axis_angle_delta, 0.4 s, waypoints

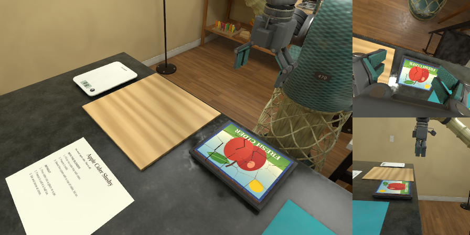R 640 -137 192, 1 0 -100, 16 99 0, 112. Camera 1183 5 505, -58 -46 -68, -62 78 0

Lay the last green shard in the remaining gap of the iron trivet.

position: -0.2 0.1 0.1; rotation: 0.55 0.74 0.40 0.5
